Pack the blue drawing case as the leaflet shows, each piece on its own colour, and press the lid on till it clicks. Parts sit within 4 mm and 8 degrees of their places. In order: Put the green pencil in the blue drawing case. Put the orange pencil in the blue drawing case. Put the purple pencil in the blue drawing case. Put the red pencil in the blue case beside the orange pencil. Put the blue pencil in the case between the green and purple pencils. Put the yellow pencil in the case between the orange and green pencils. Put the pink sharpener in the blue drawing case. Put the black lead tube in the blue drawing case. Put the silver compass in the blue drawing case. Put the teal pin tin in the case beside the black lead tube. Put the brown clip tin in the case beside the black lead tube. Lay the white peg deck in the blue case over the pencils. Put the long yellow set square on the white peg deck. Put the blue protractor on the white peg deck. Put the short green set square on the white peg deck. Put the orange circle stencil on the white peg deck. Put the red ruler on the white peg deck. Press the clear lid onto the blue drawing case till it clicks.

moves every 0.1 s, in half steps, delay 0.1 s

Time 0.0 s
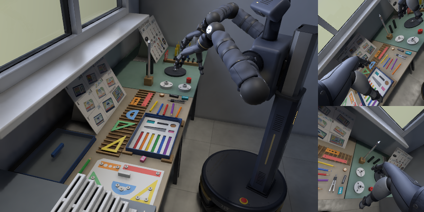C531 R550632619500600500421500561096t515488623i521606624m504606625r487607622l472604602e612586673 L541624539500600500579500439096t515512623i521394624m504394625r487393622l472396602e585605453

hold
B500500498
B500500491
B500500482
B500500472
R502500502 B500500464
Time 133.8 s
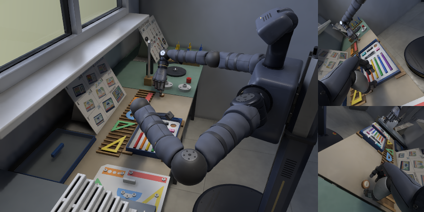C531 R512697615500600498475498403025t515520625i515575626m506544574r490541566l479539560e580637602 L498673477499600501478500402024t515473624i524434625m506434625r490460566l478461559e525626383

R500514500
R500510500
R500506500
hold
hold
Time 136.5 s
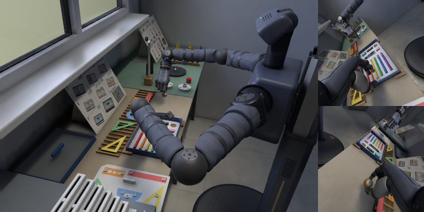C531 R516688593500600499475499403013t515527624i515565625m507544564r490541557l479540552e596636613 L498673477499600501478500402024t515473624i524434625m506434625r490460566l478461559e525626383

R520500392e509506504
R520498392
R518498394498500500500
R518498394
R518500394
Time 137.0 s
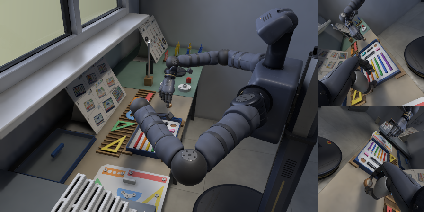C531 R521688563500600498475498403013t515527624i515565625m507545563r490542556l478541551e598638614 L498673477499600501478500402024t515473624i524434625m506434625r490460566l478461559e525626383

R519502396e476500486
R516512411e475504484
R512520433e480510485
R508528461e489516488 L500500500
R504528483e496516493
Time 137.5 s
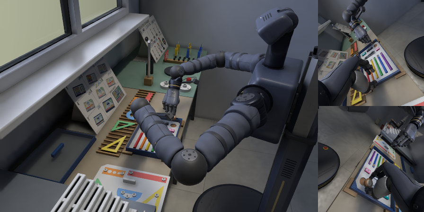C531 R526691536499600498475498403013t515527624i515565625m507545563r490542556l478541551e591640609 L498673477499600501478500402024t515473624i524434625m506434625r490460566l478461559e525626383

R501518496e500506498
Re500502500
hold
R500500500
hold
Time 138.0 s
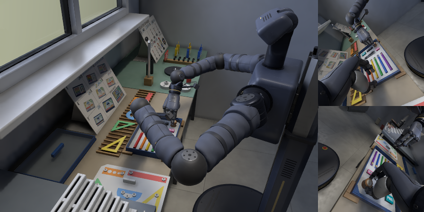C531 R526694535499600498475498403013t515527624i515565625m507545563r490542556l478541551e591641609 L498673477499600501478500402024t515473624i524434625m506434625r490460566l478461559e525626383

hold
R500500500498494500500
R500500500498486500500t501509498i501492498r499501500
R500500500500480500500t501508498i501493498m500500501r499501501l500500501
R500500502500476500500i501493499m500500502r500500501
R502500500500474500500t501507499i501494499r500499502l501500502
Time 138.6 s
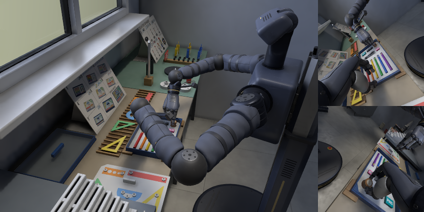C531 R526694535499600497487497401013t515527624i515566625m507545563r490543556l478541551e590642608 L498673477499600501478500402024t515473624i524434625m506434625r490460566l478461559e525626383

R502502500500474500500m500499502l501499502
R500502500500474500500t500506499m500499502r500500502
R500500500500474500500
R500500500500476500500m500500502r500500501l500500501
R500500500500476500500
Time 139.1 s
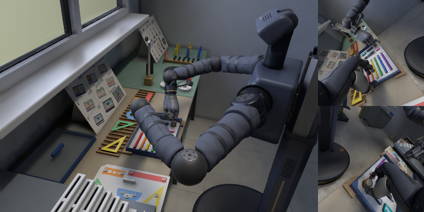C531 R526694535500600497511497401013t515527625i515566626m507544566r490542559l479540553e586643604 L498673477499600501478500402024t515473624i524434625m506434625r490460566l478461559e525626383

R500502500500474500500e480492485
R500500500500474498500r500500501
R500500500500474500500
R500502500498474500500l501500501
R500502500500476500500
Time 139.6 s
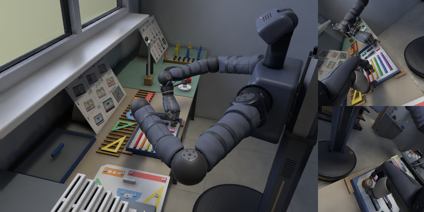C531 R526695535501600496535496407013t515527625i515566626m507544567r490542560l478541554e580642600 L498673477499600501478500402024t515473624i524434625m506434625r490460566l478461559e525626383

R502502500500476500500
R500506500500480500500
R500510500500488500500
R500514500
R500512500
